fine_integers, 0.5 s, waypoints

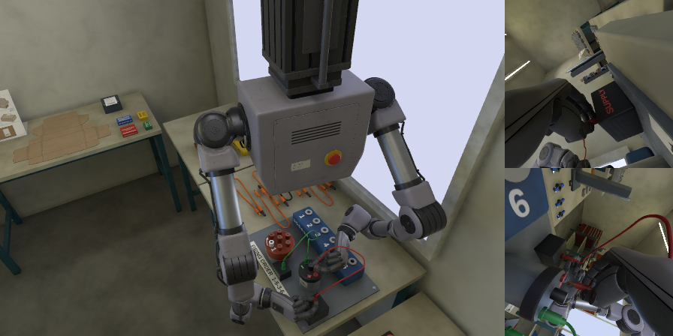R -89 -40 979, 6 94 -32, -100 6 1, 5, tips 15 36 124, 21 58 126, 5 54 125, -12 43 56, -28 40 51. L -168 10 903, 7 -99 -8, 99 8 -11, 4, tips 9 -38 123, 21 -55 124, 5 -58 126, -12 -43 56, -28 -40 51. Base. Camera -693 306 1983, 75 -18 -64, -28 -96 -6
-8891,-3964,97892,-13921,14902,10031,540,1452,3595,12435,2143,5835,12550,500,5434,12514,-1176,4270,5561,-2776,4024,5097,-16817,1018,90294,11563,13822,-11948,370,921,-3783,12288,2115,-5501,12419,500,-5806,12575,-1174,-4259,5627,-2772,-4001,5084,0,0,0

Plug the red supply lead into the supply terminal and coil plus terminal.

-8817,-4029,97923,-13905,14923,10027,0,1552,4546,12134,2145,5255,12361,500,5050,12332,-1166,4274,5553,-2736,3951,5170,-16783,947,90162,11557,13827,-11951,0,1325,-5203,11771,2114,-4880,12113,500,-4995,12171,-1151,-4193,5674,-2745,-3988,5113,-2,2,-2
